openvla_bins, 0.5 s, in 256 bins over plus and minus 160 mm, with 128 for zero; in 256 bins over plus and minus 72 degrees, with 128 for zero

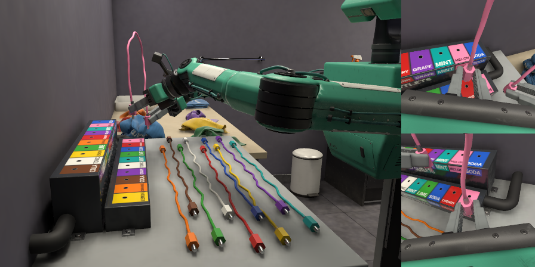R -168 -48 1146, -69 59 -42, -63 -19 76, 19. L -192 -76 1017, -83 40 38, 31 -23 92, 20. Base. Camera 335, 0 -97 -23

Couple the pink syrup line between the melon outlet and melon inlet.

92 144 102 128 129 128 0 60 129 132 128 128 128 1 128 128 128
